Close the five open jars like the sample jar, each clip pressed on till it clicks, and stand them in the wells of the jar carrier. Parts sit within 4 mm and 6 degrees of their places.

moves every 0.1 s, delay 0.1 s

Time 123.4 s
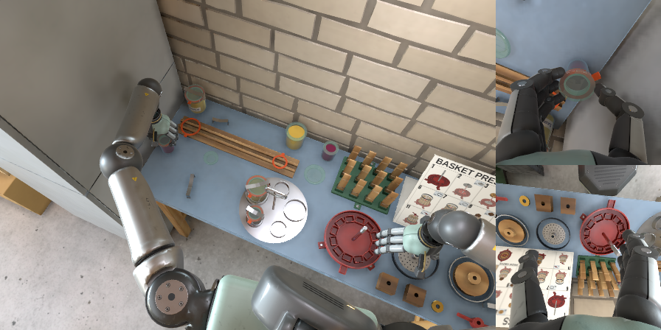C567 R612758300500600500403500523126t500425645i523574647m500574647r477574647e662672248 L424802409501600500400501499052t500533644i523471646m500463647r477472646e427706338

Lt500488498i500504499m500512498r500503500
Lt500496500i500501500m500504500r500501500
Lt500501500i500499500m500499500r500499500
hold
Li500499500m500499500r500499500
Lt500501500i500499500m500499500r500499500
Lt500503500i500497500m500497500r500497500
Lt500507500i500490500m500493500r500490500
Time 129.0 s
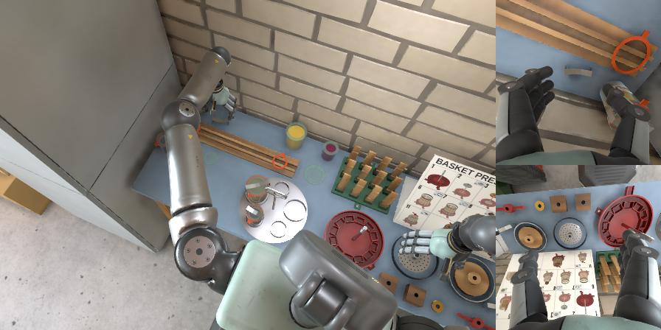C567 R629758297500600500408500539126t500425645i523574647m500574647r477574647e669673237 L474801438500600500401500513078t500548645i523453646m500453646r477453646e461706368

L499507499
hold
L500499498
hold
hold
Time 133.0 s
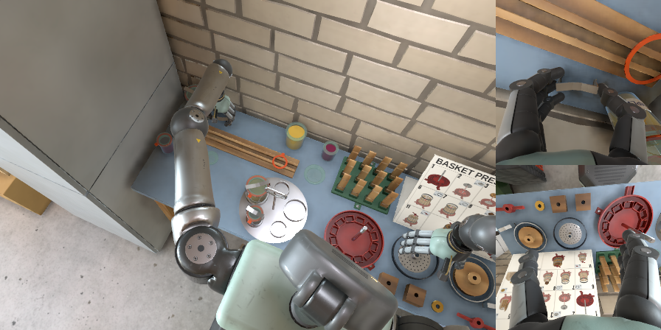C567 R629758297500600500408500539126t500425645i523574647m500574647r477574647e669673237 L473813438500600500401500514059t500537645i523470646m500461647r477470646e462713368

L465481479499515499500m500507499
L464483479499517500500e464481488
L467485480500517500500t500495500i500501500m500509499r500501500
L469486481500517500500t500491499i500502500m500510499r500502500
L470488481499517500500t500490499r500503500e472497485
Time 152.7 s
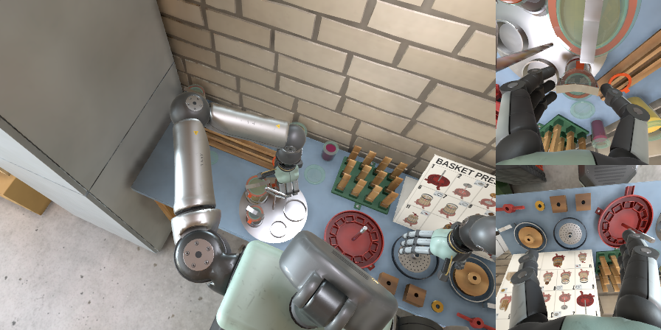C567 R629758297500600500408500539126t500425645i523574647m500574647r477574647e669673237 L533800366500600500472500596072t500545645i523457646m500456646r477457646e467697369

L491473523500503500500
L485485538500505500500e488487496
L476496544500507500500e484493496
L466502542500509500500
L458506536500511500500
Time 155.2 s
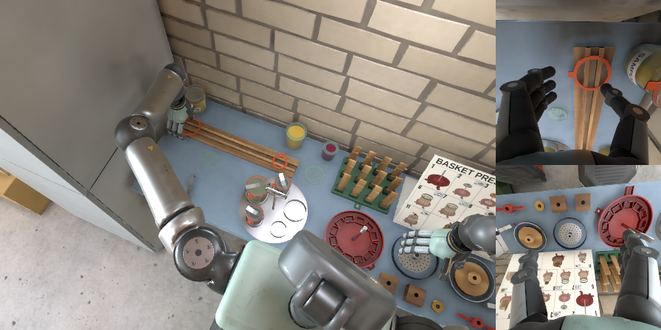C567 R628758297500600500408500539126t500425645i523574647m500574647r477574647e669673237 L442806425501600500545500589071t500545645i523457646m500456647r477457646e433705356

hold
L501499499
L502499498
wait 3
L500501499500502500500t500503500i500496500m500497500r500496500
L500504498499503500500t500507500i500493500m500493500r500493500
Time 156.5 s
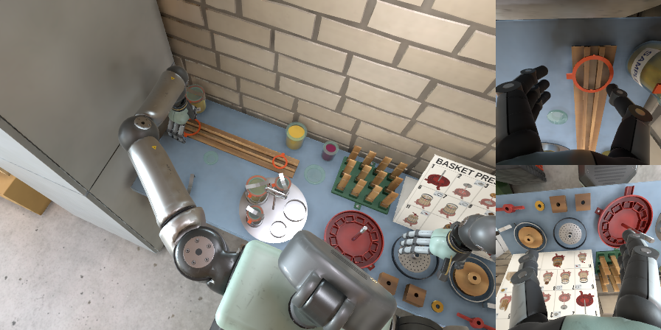C567 R628758297500600500408500539126t500425645i523574647m500574647r477574647e669673237 L443810425501600499548500588094t500556645i523444647m500444647r477444647e435707358

L506512509
L504509505
L501507500
L500504498
L499502498
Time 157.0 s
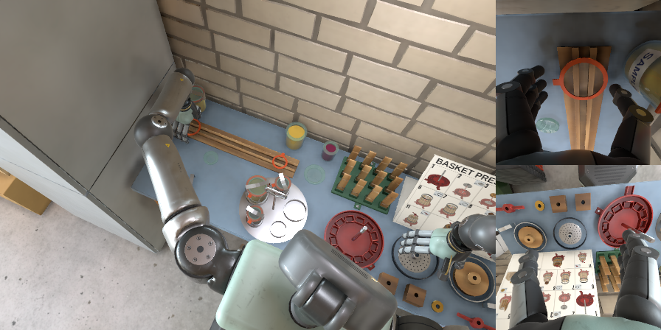C567 R629758297500600500408500539126t500425645i523574647m500574647r477574647e669673237 L445816429500600499548501588101t500560645i523441647m500441647r477441647e442712361

hold
hold
L501499499
hold
Lt500498500i500502500m500501500r500502500
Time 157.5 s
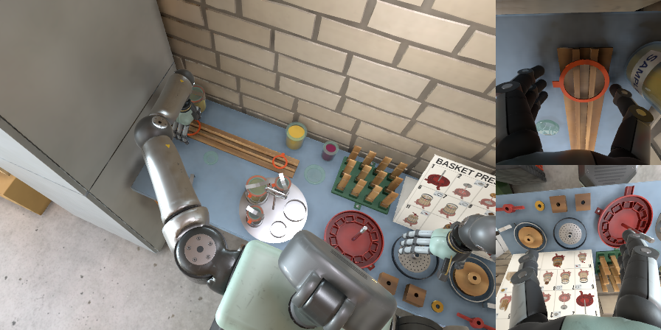C567 R628758297500600500408500539126t500425645i523574647m500574647r477574647e669673237 L445817429500600499548500588102t500561645i523441647m500441647r477441647e442712361

Lt500494500i500505500m500504500r500505500
Li500508500m500508500r500509500
Lt500496500i500505500m500509500r500505500
Li500505500m500504500r500505500
Lt500499500i500504500m500504500r500504500
Lt500498500
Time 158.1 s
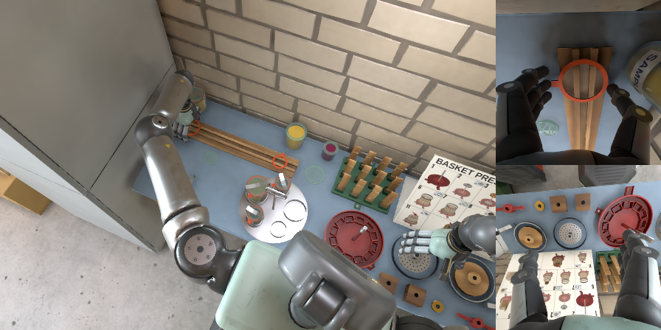C567 R628758297500600500408500539126t500425645i523574647m500574647r477574647e669673237 L445817429500600499548500588089t500556645i523449647m500449647r477449647e442712361

Lt500496500
Lt500499500i500500501m500499500r500500501
Li500499500m500499500
Lt500499500i500501500m500501500r500501500
hold
L500498498i500502500
L500495498m500502500r500501500
L500490498i500502500r500501500
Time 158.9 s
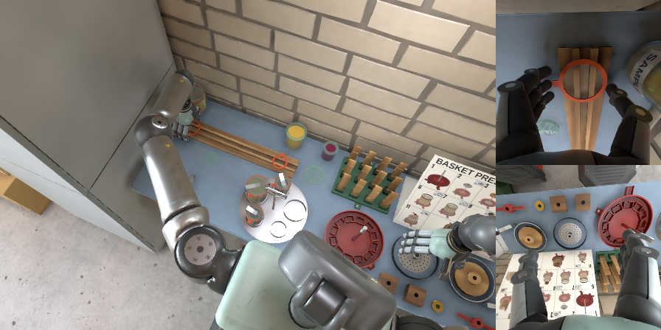C567 R628758297500600500408500539126t500425645i523574647m500574647r477574647e669673237 L445817429500600499548500588086t500554645i523452647m500450647r477452647e442712361

L498487495
L496486492t500498500i500500499r500499500
L494486489i500501500m500502500r500501500
L494484488
L496483492r500502500
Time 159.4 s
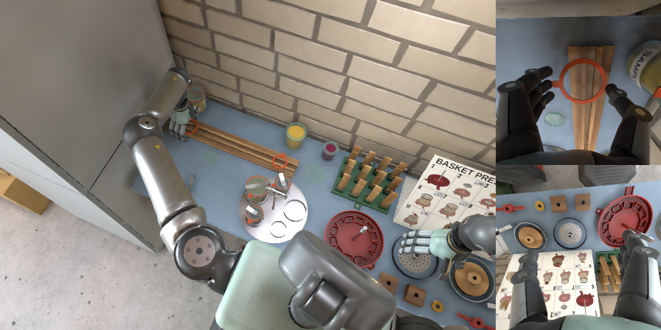C567 R628758297500600500408500539126t500425645i523574647m500574647r477574647e669673237 L443811426500600500548500588085t500553645i523453646m500451647r477452647e436708358

L500481497t500498500i500501500m500502500
L510477498500496500500i500499500m500501500r500499500
L520473497500491501500i500501500m500502500r500501500
L531476495500486501500
L539483494500483500500
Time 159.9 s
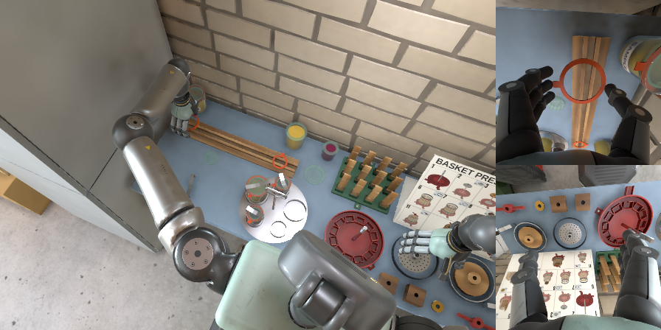C567 R628758297500600500408500539126t500425645i523574647m500574647r477574647e669673237 L447800424500600500542500591082t500552645i523453647m500452647r477454647e432703356

L540490494500482500500i500501500r500502500
L538494495500482500500i500498500m500499500r500498500
L536496495499482500500i500501500m500502500r500501500
L534497495500481500500t500498500e516495508
L532497495500482500500e517492508
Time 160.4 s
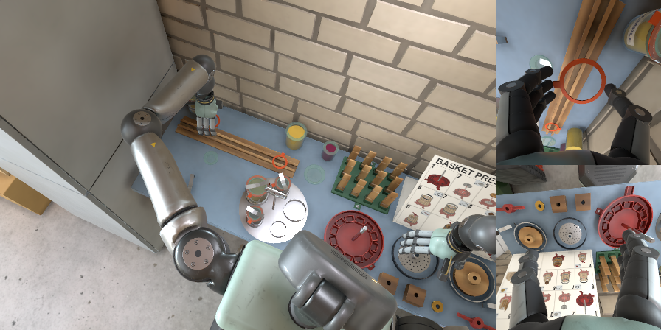C567 R628758297500600500408500539126t500425645i523574647m500574647r477574647e669673237 L469795422500600500506500600082t500552645i523454647m500452647r477454647e437702359

L531496495500482500500e518495508
L531497495500481499500i500501500r500501500e516498507
L529498495500481500500e518496507
L529497496500481500500i500501500r500501500e518498507
L529497496500482500500i500501500m500502500r500501500e519500507
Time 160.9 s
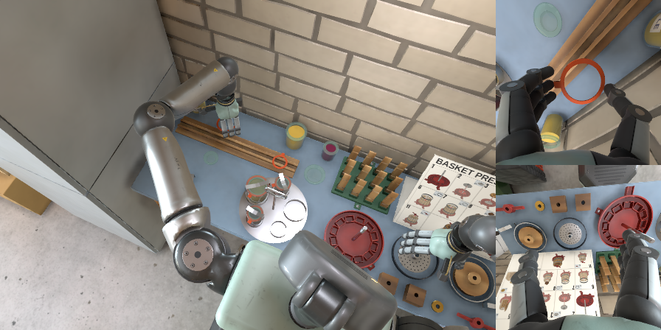C567 R628758297500600500408500539126t500425645i523574647m500574647r477574647e669673237 L484794421500600500474500597080t500551645i523455647m500453647r477455647e446699363

L529498495500482500500e521499507
L529497495500481500500i500501500r500501500e520496506
L529497496500481500500t500498500e522497506
L529497496500481500500i500501500
L529497496500482500500r500501500
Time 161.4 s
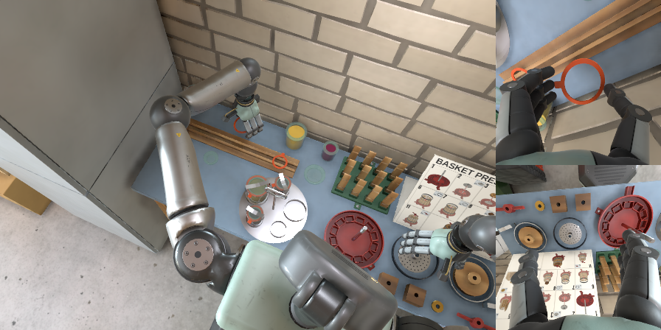C567 R629758297500600500408500539126t500425645i523574647m500574647r477574647e669673237 L502793419500600500440500580078t500550645i523456647m500454647r477456647e455697366

L530497495500482500500i500501500e524501505
L530498495500481500500i500496500m500498500r500496500e525496504
L531498495501481500500i500501500m500502500r500501500e527499504
L533497495501482500500e528500503
L535497495500482500500e532498502
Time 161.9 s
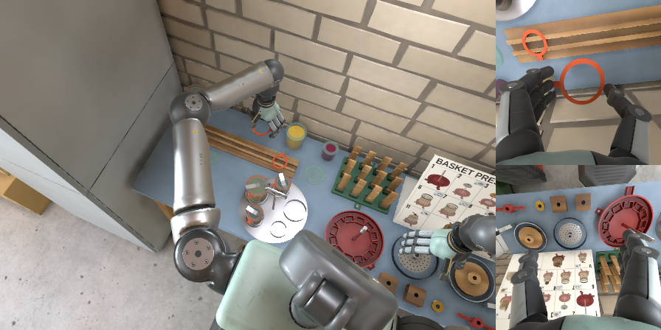C567 R629757297500600500408500539126t500425645i523574647m500574647r477574647e669672237 L519792418500600500416500554078t500550645i523455647m500454647r477455647e467697369

L536497495500481500500e535499501
L539496494500482500500t500498500e536501500
L539497494500484500500i500501500e538500498
L537497495501486499500r500501500e536499497
L528497496501490500500
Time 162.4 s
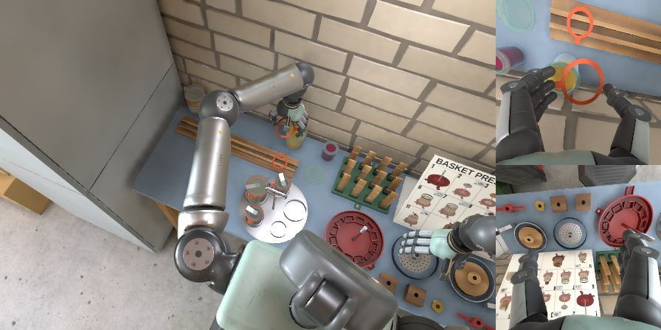C567 R629758297500600500408500539126t500425645i523574647m500574647r477574647e669672237 L540791416500600500403500524076t500549645i523457647m500455647r477457647e485696369

L518498497500493500500
L508499498m500502500
hold
Li500501500
hold
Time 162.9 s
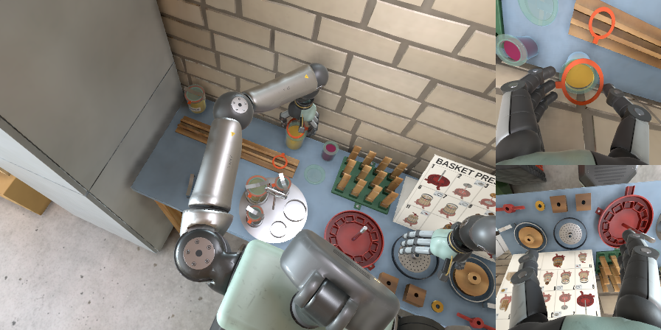C567 R629758297500600500408500539126t500425645i523574647m500574647r477574647e669672237 L547790415500600500401500516075t500549645i523457647m500456647r477458647e494696369

Lr500501500
hold
hold
L497499500
hold
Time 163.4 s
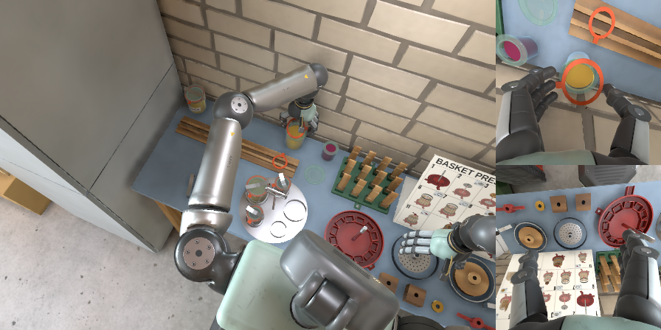C567 R629758297500600500408500539126t500425645i523574647m500574647r477574647e669672237 L547790415500600500401500516075t500549645i523458647m500456647r477458647e494696369

hold
hold
L503504502
L507509504
L506512502
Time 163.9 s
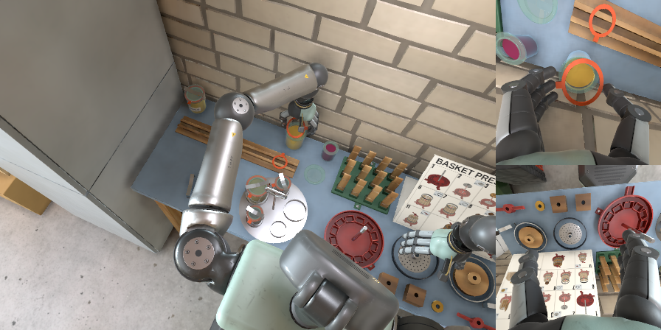C567 R629758297500600500408500539126t500425645i523574647m500574647r477574647e669672237 L548791417500600500401500516075t500549645i523458647m500456647r477458647e494697369

L501512500
L498510499
L498506499
L498502500
hold
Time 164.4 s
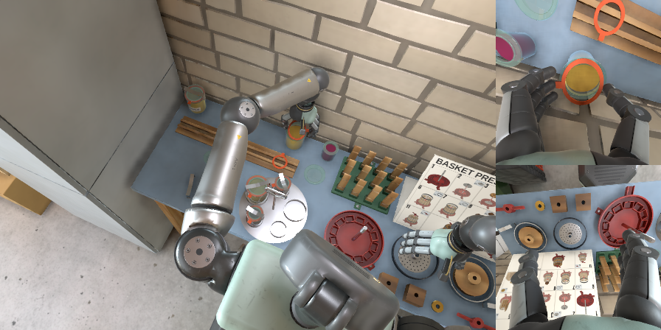C567 R629758297500600500408500539126t500425645i523574647m500574647r477574647e669672237 L549796417500600500401500516075t500549645i523458647m500456647r477458647e498701368

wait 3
Lt500501500m500499500
Li500499500r500499500
hold
Lt500502500i500498500m500499500r500498500
Lt500502500i500498500m500498500r500497500
Lt500506500i500494500m500494500r500494500
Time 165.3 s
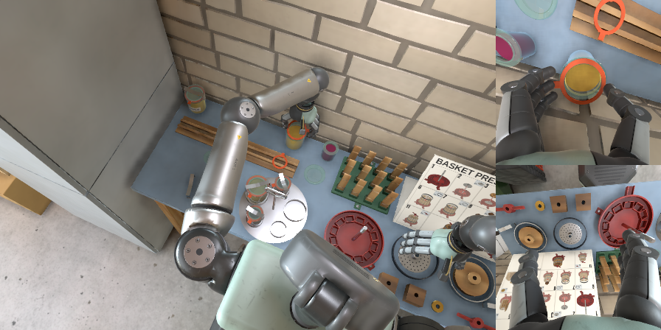C567 R629758297500600500408500539126t500425645i523574647m500574647r477574647e669672237 L549797417500600500401500516078t500550645i523457647m500455647r477458647e498701368

Lt500508500i500489500m500491500r500488500
Lt500510500i500487500m500489500r500483499
Lt500508500i500489500m500491500r500482499
Lt500505500r500485498
Lt500502500
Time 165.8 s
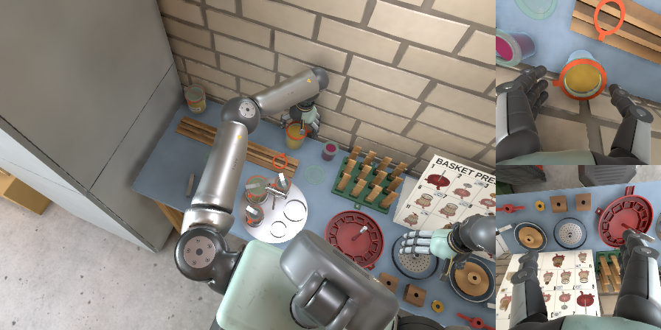C567 R629758297500600500408500539126t500425645i523574647m500574647r477574647e669672237 L549797417500600500401500516099t500560645i523443647m500443647r477440647e498701368

hold
Lr500497499
L500497499r500499500
L500493499r500501500
L499488499r500502500
L498485500r500503500
